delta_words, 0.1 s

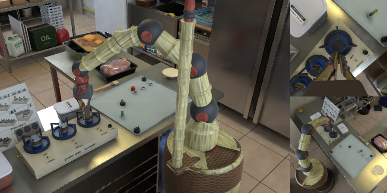R -309 940 1278, 0 100 0, 100 0 -7, 5. Camera 1960, 0 54 84, 100 -1 0

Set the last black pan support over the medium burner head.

R up 1 tipaway 0 open 15
